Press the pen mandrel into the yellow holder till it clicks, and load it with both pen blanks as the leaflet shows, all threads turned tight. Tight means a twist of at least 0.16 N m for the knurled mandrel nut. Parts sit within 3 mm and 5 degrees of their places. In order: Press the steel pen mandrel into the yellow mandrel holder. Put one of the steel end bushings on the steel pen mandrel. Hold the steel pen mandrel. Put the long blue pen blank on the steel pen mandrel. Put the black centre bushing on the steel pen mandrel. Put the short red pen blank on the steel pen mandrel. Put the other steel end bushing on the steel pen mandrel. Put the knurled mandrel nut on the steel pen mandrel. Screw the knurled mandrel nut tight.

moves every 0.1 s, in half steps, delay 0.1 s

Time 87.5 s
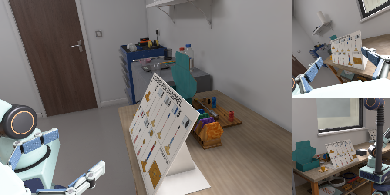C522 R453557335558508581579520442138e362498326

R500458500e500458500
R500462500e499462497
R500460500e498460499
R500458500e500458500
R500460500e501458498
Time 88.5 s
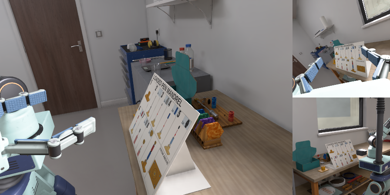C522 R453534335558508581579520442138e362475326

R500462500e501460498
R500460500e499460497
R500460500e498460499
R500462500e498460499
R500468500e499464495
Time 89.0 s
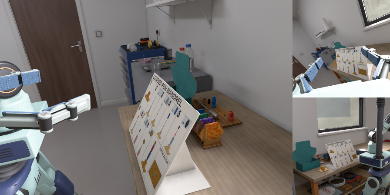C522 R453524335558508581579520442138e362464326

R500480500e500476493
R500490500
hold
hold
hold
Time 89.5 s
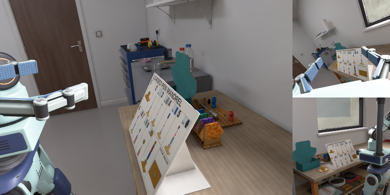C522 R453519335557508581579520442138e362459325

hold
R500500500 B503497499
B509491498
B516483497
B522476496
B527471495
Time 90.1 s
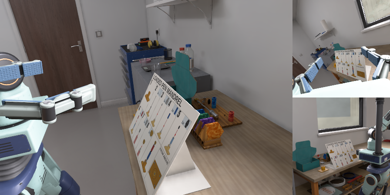C522 R456519332558508581579520442138e366459322

B530468494
B531468494
B529470494
B525473495
B520478496
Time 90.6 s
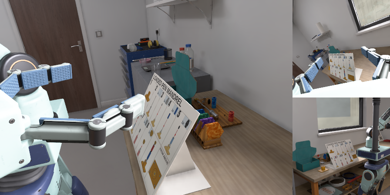C522 R475519318560508580578520440138e384459310

B514485497
B508492498
hold
hold
hold
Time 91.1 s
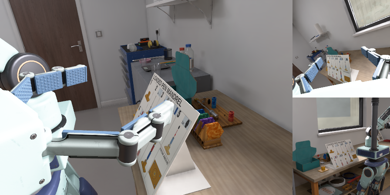C522 R483519312560508579577520439138e392459305

hold
R503502504500500500472
R515504524496496500500
R529510547493494501500
R542516570487492502500
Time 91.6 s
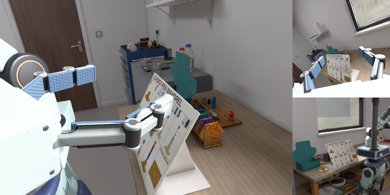C522 R485520315559509580578519440119e393459306

R550518585486488501500
R554520594485488503500e540480514
R554520590485488503500e538482513
R552516589486488501500e544482514
R555516593486490501500e548482516
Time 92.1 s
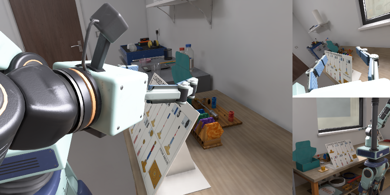C522 R498525339549521584584513448110e403453309

R557516594483490502500e550484517
R556514591485490503500
R558512592486490501500
R558512592486490501500
R558512592486490501500
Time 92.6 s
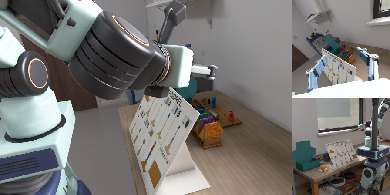C522 R514529364539533586589508456110e417450312

R558512592486490501500
R557516589484490501500e567504515
R557518589484490501500e570506517
R556520591486490501500e577508525
R556524591485490503500e578510532
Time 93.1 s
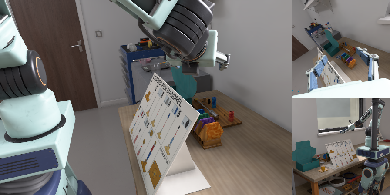C522 R529534389529546584594503466110e436450316

R552528589483490502500
R552530591484490501500
R550534590484490501500
R550538590483488502500
R548540589483488502500
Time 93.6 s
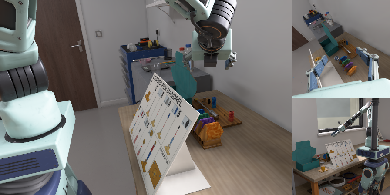C522 R543542413518558579597501477110e459455327

R545542590484490501500
R544544589482490500500
R542546588482488500500
R541544585484488501500
R538540577486490501500
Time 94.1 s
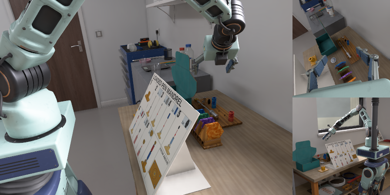C522 R554554438507570571599500490110e479463348

R530530559488494501500
R521520538491498500500
R512510520
R506504510498500499500
R503502504
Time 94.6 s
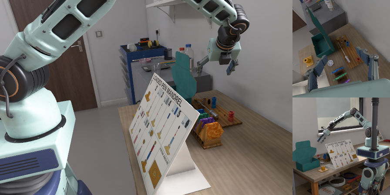C522 R561560450503575566600500494110e488472364

hold
hold
hold
hold
R502516505492496498460
R502536513484492496460
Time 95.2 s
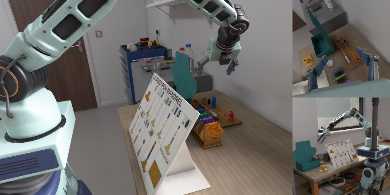C522 R561560450504575566600500495110e488472365

R503556520476490494460
R505566521470490493460
R507568522468488492460
R507568524468488492460
R506570528468488492467
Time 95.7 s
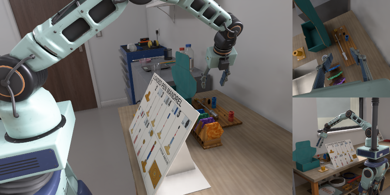C522 R562574454502588547600495505063e491478380

R503568533471488491500
R499562531472488492500
R496552525474490493500
R493538517480492494500
R495524509487496495500
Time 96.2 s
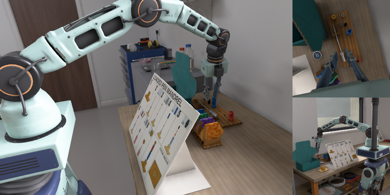C522 R563591462504597522598492519030e491493401

R498512504493498496500
R498508504
R498504499498500499500
hold
hold
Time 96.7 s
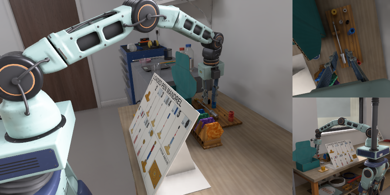C522 R562595463506599516597491521030e490496406

hold
hold
R502524501e510518494
R502546501e514534499
R504558502499500502500e510544507
R503550504500500500488
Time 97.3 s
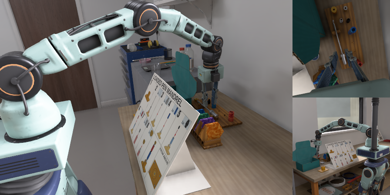C522 R562599463506599515597491521030e491499406

R503544504
R504532502
R501522503
R501512503
R499506502
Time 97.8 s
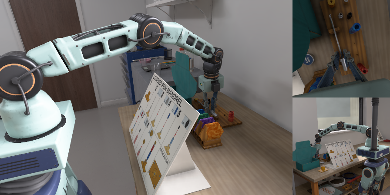C522 R563611464505599515597492522018e492508407

hold
hold
hold
R500498500
R501496503500500500482
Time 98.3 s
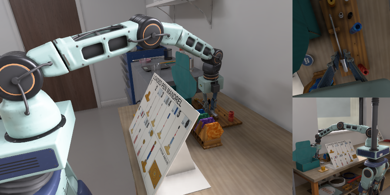C522 R562611464506599515597491521018e492508408

hold
R499500502
hold
hold
hold
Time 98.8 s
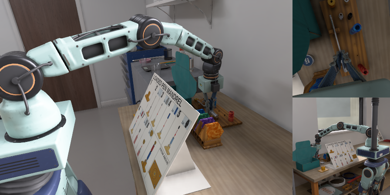C522 R562611465506599515597491522005e492508408

R500496500
R501476498
R503450495
R506432494506506497500
R510426494512512490500
R511422492516518486500
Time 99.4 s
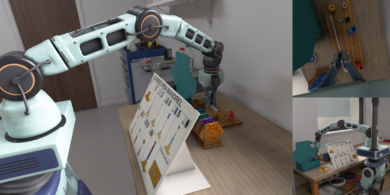C522 R563602464507598517598490519004e491500406

R506418489518522483500
R495418484519524481500
R485416481521524482500
R475420480520524483500
R467424480518524483500
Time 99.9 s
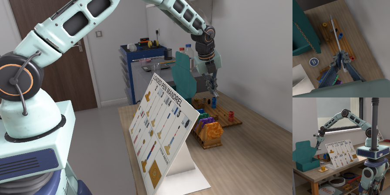C522 R564582461526592530596473499004e481471396

R460426486519524481500
R452428493519524481500
R445434500519524481500
R442440512519524481500
R439448522520522483500
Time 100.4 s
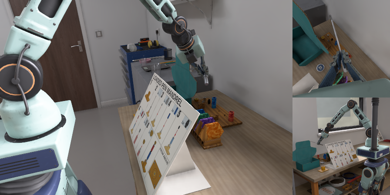C522 R551560458552576539585458468004e460450392

R436454527518522483500
R435464533518522483500
R431470540518524483500
R428480541519524481500
R423488543519524481500
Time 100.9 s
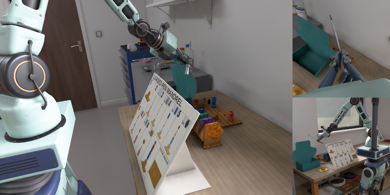C522 R533548466571558539568454443004e435443403

R422502540519524481500
R420514539520526479500
R423526534520526479500
R426536529519524481500
R430544522521524482500
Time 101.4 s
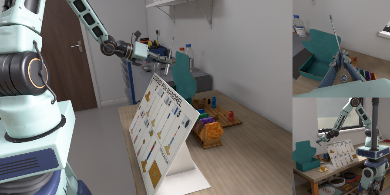C522 R512549476589536529544457421004e419450419

R431552515522524480500
R434556510520524479500
R440558502520524479500
R444560495522526480500
R446562492521524482500
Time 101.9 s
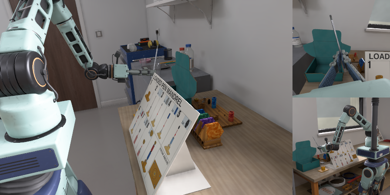C522 R494562479598513513517469406004e407472440

R447562488521524482500
R452562484521524482500
R451562485519522481500
R453558486519522481500
R461546488516518486500
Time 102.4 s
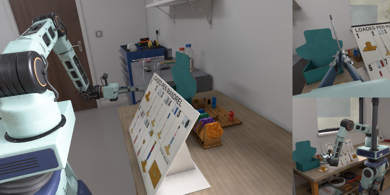C522 R480579476599494491490488401004e399502452

R472534492512512490500
R484518496506508494500
R489510499502504496500
hold
hold
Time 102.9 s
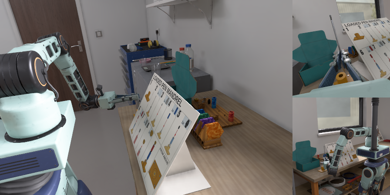C522 R472588474597487479478499402004e397517454

R500498500502500501500
R500500500
R500500500501500498500
hold
hold
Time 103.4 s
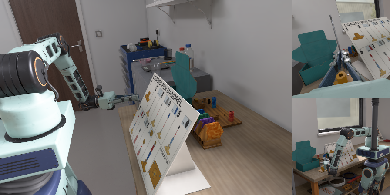C522 R472588474597487478478500402004e397517454

R503500504
R509500516
R515502528
R511510526
R507516517500500500500
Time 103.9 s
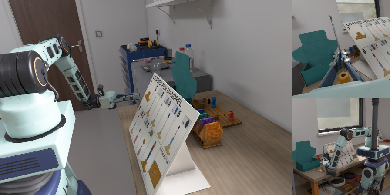C522 R474588478597486478478500402004e399519455

R504518509
R504520502
R500518500
R498516499
R500510500
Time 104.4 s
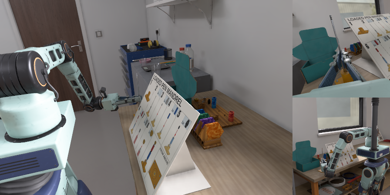C522 R475593480597486478478500402004e400525455

hold
R500500500
hold
R500502500
R500518500
R500534500
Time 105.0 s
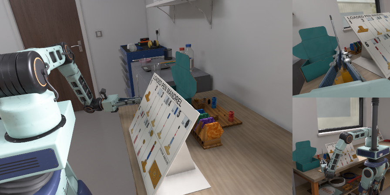C522 R475595480597486478478500402004e400526455

R498536499
R500528500
R500522500
R500518500
R500518500
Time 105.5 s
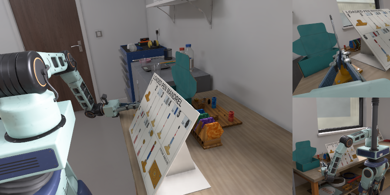C522 R475602480596485478478500402004e401535454

hold
hold
R501520498501500507500
R501524498500500509500
R501526498500500509500
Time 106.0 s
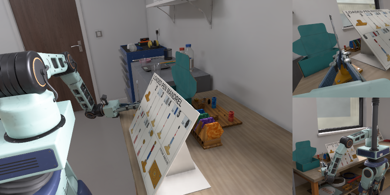C522 R475602480596485478478500402005e401536454

R501530498502500510500
hold
R501530498500500509500
hold
hold
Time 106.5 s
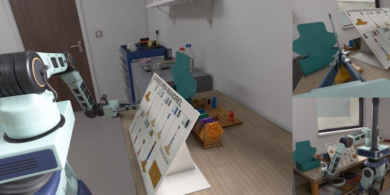C522 R475603480597486478478500402004e402535454

R501518498499500506500
R501508498500500504500
R501496498501500503500
R501488498500500500500
R501486498
hold
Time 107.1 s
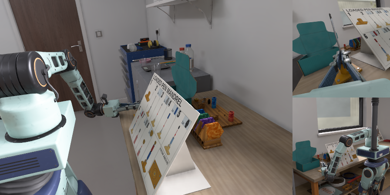C522 R475603480597488479478499402004e401533455

hold
R501486498502502496513
hold
hold
R498506499
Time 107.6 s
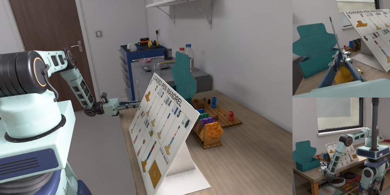C522 R475600480597487478478501403010e401532455

R486498504498500499511
R464484508
R451462510502498505500
R450436510503496515500
R461414509505496525500e478360491
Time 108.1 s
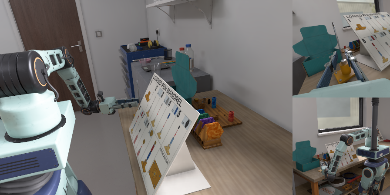C522 R469596481597488478478500402030e398528455

R479408505506496531500
R495406502507496533500
R499404502506496535500
R509410500505494534500
R525420495503490533500
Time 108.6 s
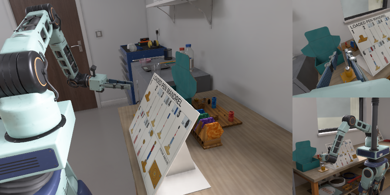C522 R464572482597517484483500401030e399486447

R548432491502486530500
R569442485501482528500
R582452482499478527500
R587456481499474527500
R590460480499474527500
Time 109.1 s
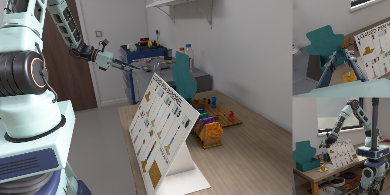C522 R478554479590544498499498400030e413455425

R594460477500474525500
R593466474499472522500
R588474470499470520500
R584482465498468517500
R579494463495466513500
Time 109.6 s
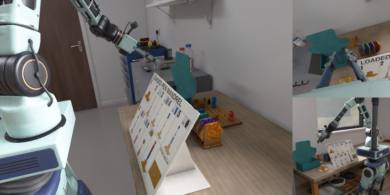C522 R503545472575564519525499403030e425440401

R576504459495466509500
R575508456496464507500
R561512458497468505500
R542510468498478504500
R531510476498484504500e535504476
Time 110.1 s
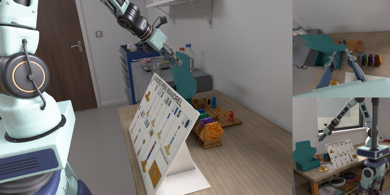C522 R523546461560571537554498416030e432438391

R528508481499486502500e546504464
R533508477499484502500e550506456
R535506476499482502500e554508454
R536506474499482502500e554510454
R539506473498480504500e550514456
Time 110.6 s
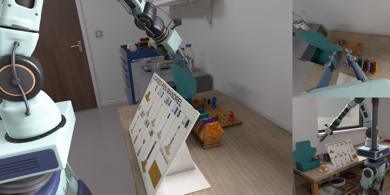C522 R531549454551574544567499426030e444440381

R547512466498476504500e556520455
R560520455498470504500
R567526450501466503500
R571534447502464501500
R572540445503464499500
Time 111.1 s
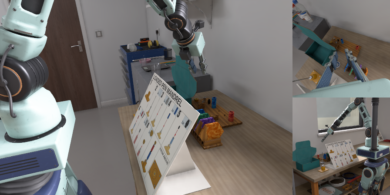C522 R545554444536576554583500445030e461446369

R570546444503464499500
R571550443505464498500
R572552441505464498500
R571554438505464498500
R567552443505466496500
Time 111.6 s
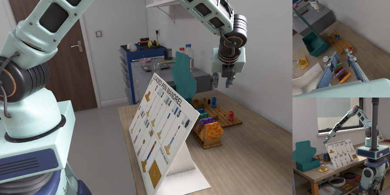C522 R564567429515574565597501477030e484467358

R561546449505470496500
R547534462504478497500
R528522477503486499500
R511506492
R504500497
